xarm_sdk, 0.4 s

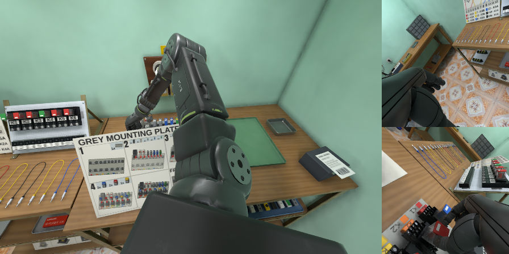R 472 -511 885, 3 -1 -100, 90 43 2, 7, tips 13 26 104, 15 54 106, 5 38 53, -9 36 47, -18 35 43. L 507 257 1160, 0 0 -100, -100 0 0, 81, tips 13 10 103, 18 -89 104, 3 -90 105, -11 -90 102, -24 -88 86. Base. Head -75 43. Camera 75 -81 1407, 19 -71 -68, -97 -26 0
right.set_servo_cartesian([472.5, -510.5, 884.8, 178.7, 1.3, 115.6])
right.set_gripper_position(76)
right.move_thumb(13.4, 26.0, 104.0)
right.move_index(14.8, 54.0, 105.5)
right.move_middle(5.4, 37.6, 52.7)
right.move_ring(-8.8, 36.0, 47.2)
right.move_little(-18.3, 35.0, 42.8)
left.set_servo_cartesian([507.2, 256.8, 1160.3, 179.9, 0.1, -90.0])
left.set_gripper_position(850)
left.move_thumb(12.6, 10.4, 103.3)
left.move_index(17.7, -89.0, 104.2)
left.move_middle(3.4, -89.5, 105.2)
left.move_ring(-10.5, -90.1, 102.1)
left.move_little(-23.7, -87.9, 85.7)
base.move(0.0, 0.0, 0.0)
head.move(-75.0, 43.0)

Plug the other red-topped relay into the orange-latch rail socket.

right.set_servo_cartesian([472.3, -510.4, 886.5, 178.7, 1.3, 115.6])
right.set_gripper_position(0)
right.move_thumb(16.4, 45.0, 97.0)
right.move_index(16.5, 33.0, 97.4)
right.move_middle(5.4, 37.1, 53.4)
right.move_ring(-9.0, 36.2, 47.2)
right.move_little(-18.0, 35.0, 42.7)
left.set_servo_cartesian([507.1, 257.0, 1160.3, 179.9, -0.1, -90.0])
base.move(-0.1, 0.0, 0.0)
